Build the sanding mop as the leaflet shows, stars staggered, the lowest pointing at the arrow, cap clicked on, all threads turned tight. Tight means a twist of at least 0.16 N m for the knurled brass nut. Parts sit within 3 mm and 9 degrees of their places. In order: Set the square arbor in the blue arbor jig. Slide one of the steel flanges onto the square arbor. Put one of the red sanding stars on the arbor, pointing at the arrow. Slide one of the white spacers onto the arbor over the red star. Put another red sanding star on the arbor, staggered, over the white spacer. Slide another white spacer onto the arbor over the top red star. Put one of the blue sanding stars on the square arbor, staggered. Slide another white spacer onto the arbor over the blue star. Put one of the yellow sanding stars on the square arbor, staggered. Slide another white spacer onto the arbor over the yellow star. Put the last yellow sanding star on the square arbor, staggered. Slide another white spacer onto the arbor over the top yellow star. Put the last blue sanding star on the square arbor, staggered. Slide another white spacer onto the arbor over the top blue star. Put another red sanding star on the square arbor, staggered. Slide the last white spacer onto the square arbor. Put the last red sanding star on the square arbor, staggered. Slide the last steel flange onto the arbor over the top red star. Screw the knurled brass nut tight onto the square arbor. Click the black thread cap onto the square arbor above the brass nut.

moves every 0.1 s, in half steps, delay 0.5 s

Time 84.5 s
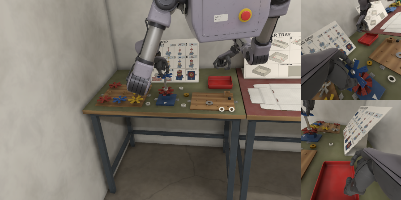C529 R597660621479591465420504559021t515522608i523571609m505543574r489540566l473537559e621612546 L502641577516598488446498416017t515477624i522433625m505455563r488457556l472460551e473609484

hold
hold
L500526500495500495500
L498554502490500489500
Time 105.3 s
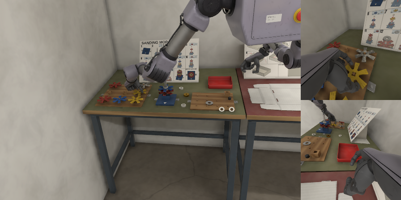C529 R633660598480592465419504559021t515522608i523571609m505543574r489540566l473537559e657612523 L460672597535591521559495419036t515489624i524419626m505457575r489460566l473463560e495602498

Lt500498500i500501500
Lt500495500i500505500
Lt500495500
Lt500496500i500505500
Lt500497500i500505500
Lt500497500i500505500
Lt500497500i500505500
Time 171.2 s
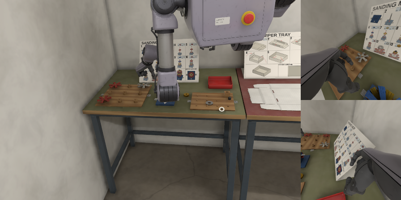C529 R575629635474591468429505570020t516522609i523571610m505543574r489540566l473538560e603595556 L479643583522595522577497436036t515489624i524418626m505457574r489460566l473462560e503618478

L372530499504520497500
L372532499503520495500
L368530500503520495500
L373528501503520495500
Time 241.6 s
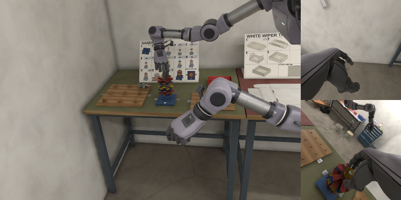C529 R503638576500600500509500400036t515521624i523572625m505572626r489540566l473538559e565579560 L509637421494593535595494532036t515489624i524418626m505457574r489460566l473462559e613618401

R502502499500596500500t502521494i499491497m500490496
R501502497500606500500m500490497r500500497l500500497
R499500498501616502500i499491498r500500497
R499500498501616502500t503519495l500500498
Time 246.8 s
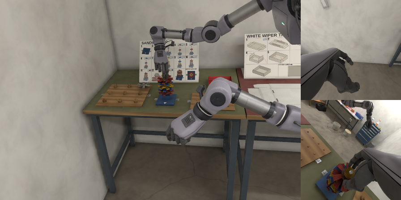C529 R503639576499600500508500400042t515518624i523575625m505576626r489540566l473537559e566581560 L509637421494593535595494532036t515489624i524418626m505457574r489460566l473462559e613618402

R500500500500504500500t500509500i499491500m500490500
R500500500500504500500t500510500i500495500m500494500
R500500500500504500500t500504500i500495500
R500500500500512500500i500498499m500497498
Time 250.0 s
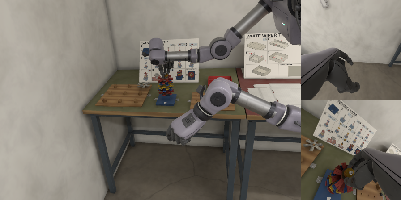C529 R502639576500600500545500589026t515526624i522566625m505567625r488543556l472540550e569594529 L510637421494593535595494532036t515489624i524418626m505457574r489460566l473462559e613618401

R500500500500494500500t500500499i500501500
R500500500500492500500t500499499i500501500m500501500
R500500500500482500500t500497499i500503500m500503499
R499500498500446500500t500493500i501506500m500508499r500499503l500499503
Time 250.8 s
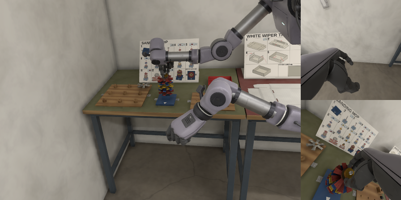C529 R502639576500600500539500592031t515523624i522569625m505569626r488543556l472540550e570595528 L509637421494593535595494532036t515489624i524418626m505457574r489460566l473462559e613618401

R501500502501386502500
R503500501499386503500r500499502
R502500499498386501500l500500501
R502498499498386501500
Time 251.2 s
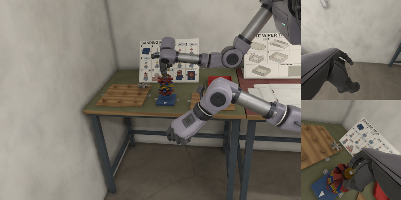C529 R502639575501600499478501597043t515517624i523575625m505576625r488541561l473537556e582604526 L510637421494593535595494532036t515489624i524418626m505457574r489460566l473462559e613618401

R500498500498384501500
R501498502498386501500
R501500502497386499500
R503498501496384500500
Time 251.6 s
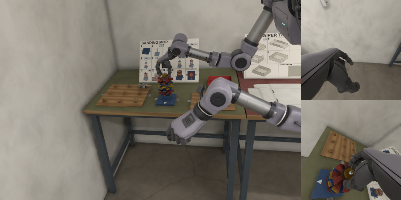C529 R503639575501600500414500552042t515518624i523575625m505576625r489540566l473538559e595611532 L510637421494593536595494532036t515489624i524418626m505457574r489460566l473462559e613618401

R501498502496384500500
R501498502496384500500
R498498501497386499500
R500498500497398499500
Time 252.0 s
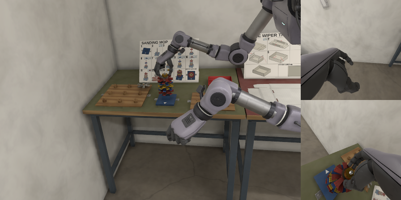C529 R503639575501600502404501473042t515518624i523575625m505576625r489540566l473538560e598610550 L510637421494593535595494532036t515489624i524418626m505457574r489460566l473462559e613618401

R500498500499408498500
R502496499499428498500
R501494497499462498500
R501498497499486498500
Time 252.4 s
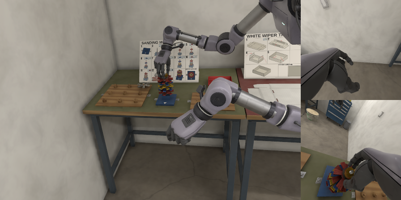C529 R503639576500600501452501412042t515518624i523575625m505576625r489540566l473538560e585598561 L509637421494593535595494532036t515489624i524418626m505457574r489460566l473462559e613618401

hold
R500500500
hold
hold
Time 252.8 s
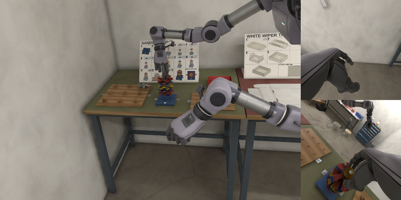C529 R503639576499600500508500400042t515518624i523575625m505576625r489540566l473538560e566580560 L509637421494593535595494532036t515489624i524418626m505457574r489460566l473462559e613618402

R501500502500502500500t500501500m500499500
R501500502500504500500t500505500i500496500m500496500
R500500500500504500500t500508500i499493500m500492500
R502500499500504500500t500511500i499490500m500490500
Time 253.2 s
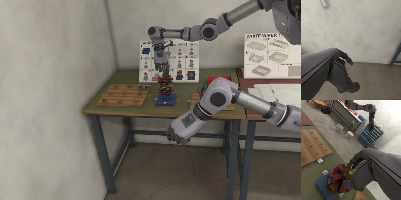C529 R503639575500600500511500401042t515518624i523575625m505576625r489540566l473538560e564577560 L509637421494593535595494532036t515489624i524418626m505457574r489460566l473462559e613618401

R500500500500504500500t500501500i500501500m500499500
R500500500500512500500t501507498i500499500m500499499r500500499l500500499
R500502500500540500500t502514496i500496499m500495498r500500497l500500497
R502502499500570500500t502519494i499492498m500492497
R503502497500592500500i499492498r500500497
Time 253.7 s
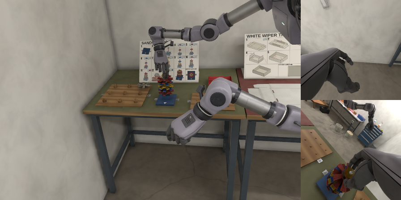C529 R503639576500600500509500400034t515523624i523571625m505572625r489540566l473538560e565578560 L509637421494593535595494532036t515489624i524418626m505457574r489460566l473462559e613618401

R500502496500606500500t502518495i499490497m500490497r500500497l500500498
R498500496499612503500l500500498
R498500496499616503500i499490498r500500497l500500498
R498500496499616503500i499491498m500492497r500501497l500500498
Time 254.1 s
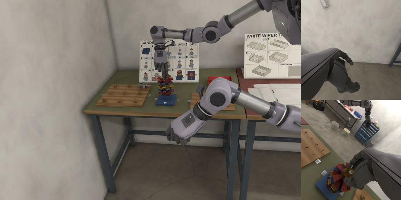C529 R503639576500600500496500400028t515527624i522570625m505569625r489540565l473538558e569583561 L509636421494593535595494532036t515489624i524418626m505457574r489460566l473462559e613618401

R497500497501616502500
R497500499501616502500r500501498l500501498
R497500499503616501500
R497500499503616501500
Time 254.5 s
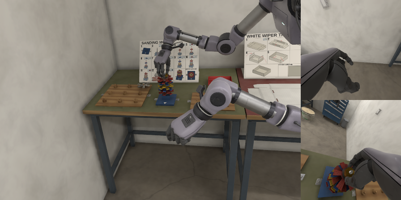C529 R503639575501600501432501427026t514527624i522568625m505568624r489540561l473538555e588601561 L509637421494593536595494532036t515489624i524418626m505457574r489460566l473462559e613618401

R496500500502616499500r500501499l500501499
R496500502502618499500
R496500502504616498500
R496500502504614498500m500492498r500501499l500501499
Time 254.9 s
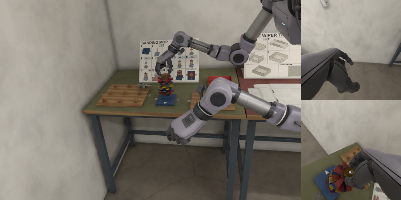C529 R503639575501600499400501499026t514527624i522568625m505568624r488541558l473538553e599611548 L510637421494593535595494532036t515489624i524418626m505457574r489460566l473462559e613618401

R496500502504616498500
R499500503502616499500
R499500503502616499500
R499498503501592497500
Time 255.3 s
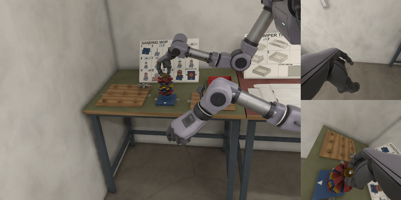C529 R503639575500600498431501572026t514527624i522568625m505568624r488542557l472539552e593611530 L510637421494593535595494532036t515489624i524418626m505457574r489460566l473462559e613618402

R501498502503550497500
R503498501501514497500
hold
hold
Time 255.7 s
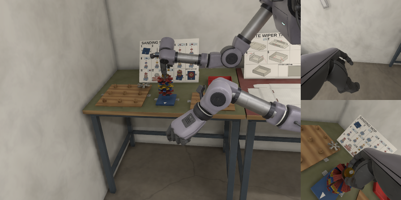C529 R502639575499600499505501600026t514527624i522568625m505568625r488543556l472540551e579602526 L509637421494593535595494532036t515489624i524418626m505457574r489460566l473462559e613618402

hold
R498498501500498500500t502510498i500496499m500496499
R499500503500496500500t499500500i500499500m500499500
R499500503500496500500t500499500i500501500m500501500
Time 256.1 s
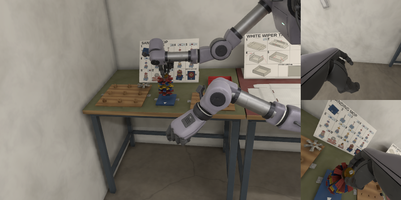C529 R502639576500600500545500589026t514527624i522568625m505568625r488543556l472540551e569594528 L509637421494593535595494532036t515489624i524418626m505457574r489460566l473462559e613618401

R500500500500496500500
R500500500500492500500t500500499i500501500m500501500
R500500500500484500500i500502500m500502500
R500500500500450500500t500496500i500505500m500505500
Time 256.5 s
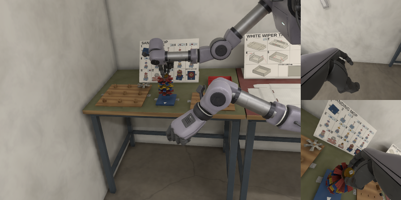C529 R502639576500600500544500590027t514526624i522568625m505568625r488543556l472540551e569594529 L509637421494593535595494532036t515489624i524418626m505457574r489460566l473462559e613618401

R499500498500412500500t501493500i500505500m500506500r500498505l500499504
R503502497500390500500t501493501m500504500r500497506l501497505
R504502498500386500500t501497500r500498508l501498506
R502500499500386500500i500501500l500499504
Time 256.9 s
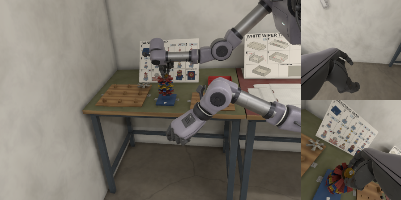C529 R502639576500600500540500592030t514524624i522569625m505570625r488543556l472540551e570595528 L509637421494593535595494532036t515489624i524418626m505457574r489460566l473462559e613618401

R502500499501386502500t500501500r500500504l500500503
R502500499499386503500l500500502
R502500499498382501500
R500498500498386501500
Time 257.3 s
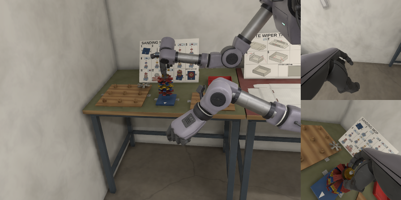C529 R502639575501600499480501598043t515517624i523575625m505575625r489540561l473538555e581604526 L510637421494593535595494532036t515489624i524418626m505457574r489460566l473462559e613618401

R500498500498384501500
R500498500498384501500
R501498502496386502500
R501498502496384500500
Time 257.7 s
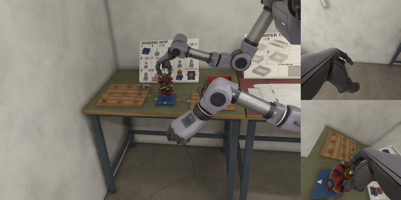C529 R503640575501600500415501553042t515518624i523575625m505575625r489540566l473538559e595611532 L510637421494593535595494532036t515489624i524418626m505457574r489460566l473462559e613618401

R501498502497386499500
R500498500497384499500
R500498500496386500500
R500496500497396499500
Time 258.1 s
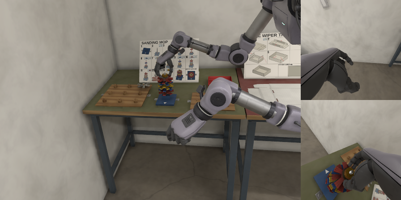C529 R503640575501600502403501475042t515518624i523575625m505575625r489540566l473538559e598610550 L510637421494593536595494532036t515489624i524418626m505457574r489460566l473462559e613618401

R500496500497410499500
R502498499499426498500
R501496497499456498500
hold
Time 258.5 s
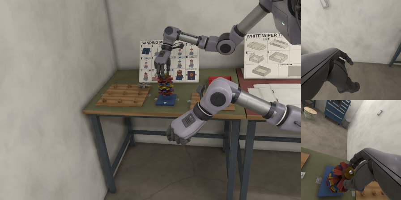C529 R503640576500600501451501413042t515518624i523575625m505575625r489540566l473538559e586599561 L510637421494593535595494532036t515489624i524418626m505457574r489460566l473462559e613618401

R502500499
hold
hold
hold
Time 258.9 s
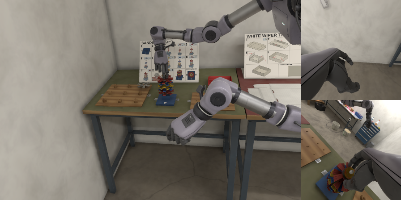C529 R503640576499600500508500400042t515518624i523575625m505575625r489540566l473538559e567581560 L509637421494593535595494532036t515489624i524418626m505457574r489460566l473462559e613618401

Rm500499500
R500500500500502500500t500504500i500497500m500496500
R500500500500504500500t500507500i499493500m500492500
Rt500510500i499490500m500490500
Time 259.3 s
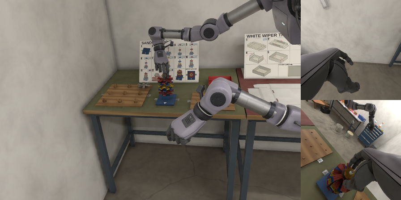C529 R503639576500600500510500401042t515518624i523575625m505575625r489540566l473538559e564578560 L509637421494593535595494532036t515489624i524418626m505457574r489460566l473462559e613618401

R500500500500504500500t500510500i499491500m500495500
R500500500500512500500t500498500i500496500m500500499
R500502500500540500500t501506498i500498499m500496498
R500502500500572500500t502514496i500495498m500492497r500500497l500500498
R502502499500594500500t503521494i499492497m500490497
R501500497500606500500t502519495r500500497l500500497
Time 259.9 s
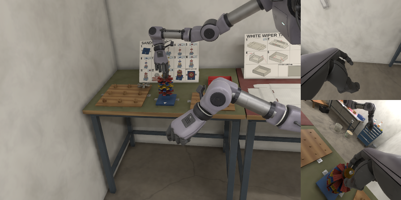C529 R503639576500600500508500400030t515524624i522569625m505569626r489540566l473538559e565579560 L509637421494593535595494532036t515489624i524418626m505457574r489460566l473462559e613618401

R499500498499610503500t502519495i499491498m500490497r500500497
R499500498499616503500l500500498
R499500498501616502500r500500497l500500498
R497500499501616502500
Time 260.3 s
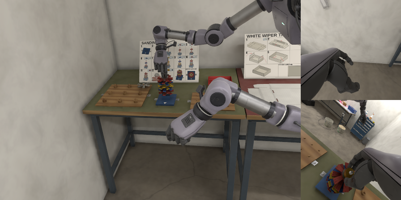C529 R503639576500600501482501402027t515525624i522567625m505567625r489540565l473538559e573588561 L509637421494593535595494532036t515489624i524418626m505457574r489460566l473462559e613618401

R497500499501616502500r500501497l500501498
R498500501501614502500
R498500501503616501500r500501498l500501498
R498500501504618498500
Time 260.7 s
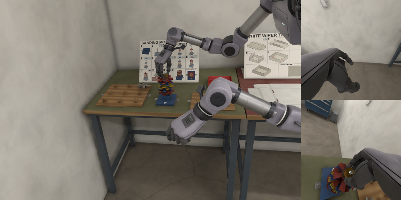C529 R503639575501600500419501442026t515526624i522567625m505567625r489540561l473538556e593604559 L510637421494593535595494532036t515489624i524418626m505457574r489460566l473462559e613618401

R496500500504614498500r500501499l500501498
R496500502502612499500
R498500501502616499500
R498500501504618498500
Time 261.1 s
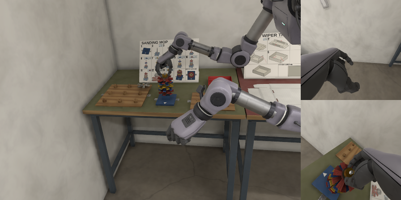C529 R503639575500600499402501519026t515526624i522567625m505567625r488541558l473538553e598612543 L510637421494593535595494532036t515489624i524418626m505457574r489460566l473462559e613618401

R498500501504616498500
R499498503501616497500
R501498502501590497500
R501498502501548497500
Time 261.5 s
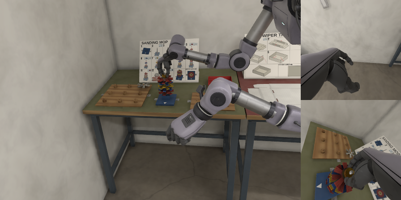C529 R502640575500600499446501584026t515526624i522567625m505567625r488542556l472539551e590610528 L510637421494593535595494532036t515489624i524418626m505457574r489460566l473462559e613618402

hold
hold
hold
R500498500500498500500t501510498i500495499m500495499
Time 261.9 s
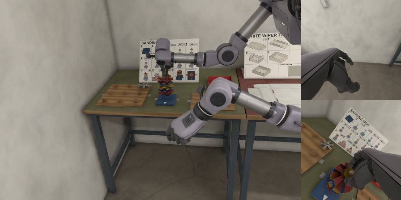C529 R502640576499600499525501597026t514526624i522567625m505567625r488542556l472540551e574598527 L510637421494593535595494532036t515489624i524418626m505457574r489460566l473462559e613618402

R500498500500496500500t499500500i500499500m500499500
R500498500500494500500t500499500i500501500m500501500
R498500501500494500500
R500500500500494500500t500500499i500501500m500501500
R500500500500484500500i500501500m500501500
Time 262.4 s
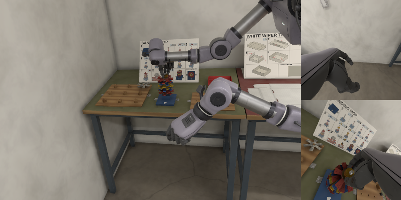C529 R502640576500600500545500589026t514526624i522567625m505567625r488542556l472540551e569593529 L509637421494593535595494532036t515489624i524418626m505457574r489460566l473462559e613618401

R500500500500448500500t500496500i500505500m500506500
R499500498500412500500t501493500i501506500m500508499r500499504l500499504
R503502497500392500500t501495501r500498506
R502502499500388500500i500503500m500502500r500498506l500499505
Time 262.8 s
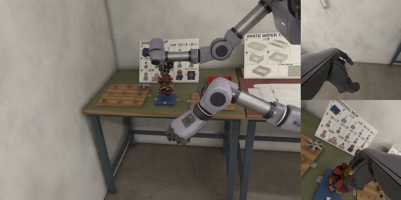C529 R502639576500600500542500591030t514524624i522568625m505568626r488542556l472540551e570594528 L509637421494593535595494532036t515489624i524418626m505457574r489460566l473462559e613618401

R503500501500386500500r500499505l500499504
R502498499501384502500t500501500r500500504l500499504
R502500499499384503500m500499500
R500500500498384501500
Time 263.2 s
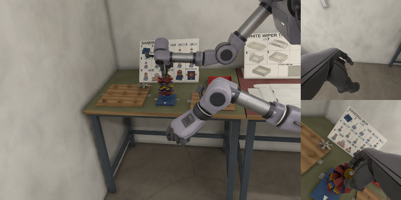C529 R502639576500600499509501600038t514520624i523573625m505574625r488542557l472539552e577601526 L509637421494593535595494532036t515489624i524418626m505457574r489460566l473462559e613618401

R500498500498386501500
R500498500498384501500
R502500499498386501500
R503500501496384502500
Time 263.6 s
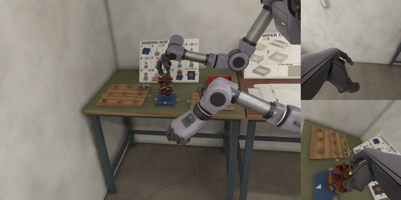C529 R502639575501600500435501576043t515518625i523575625m505576625r489540565l473538558e592610529 L509637421494593536595494532036t515489624i524418626m505457574r489460566l473462559e613618401

R501498502496386500500
R501498502497384499500
R499496503497386499500
R501498502497386499500
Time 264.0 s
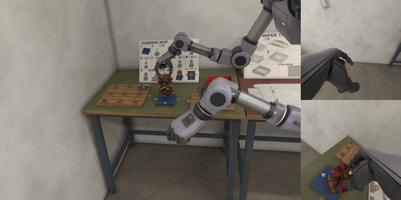C529 R503640575501600501400501506042t515518625i523575625m505575625r489540566l473538559e598611545 L510637421494593536595494532036t515489624i524418626m505457574r489460566l473462559e613618401

R500498500497400497500
R499498498497410497500
R499496498497426499500
R502496499499456498500
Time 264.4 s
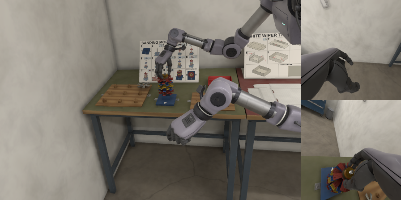C529 R503640575500600502427501432042t515518625i523575625m505575625r489540566l473538559e590602560 L510637421494593535595494532036t515489624i524418626m505457574r489460566l473462559e613618401

hold
hold
R500498500
hold
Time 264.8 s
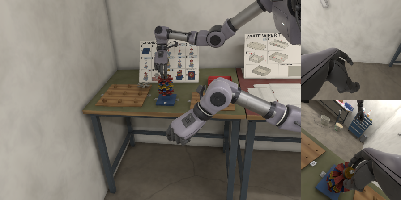C529 R503640576500600500491500400042t515518625i523575625m505575625r489540566l473538559e570585561 L509637421494593535595494532036t515489624i524418626m505457574r489460566l473462559e613618402

hold
R500500500
hold
hold
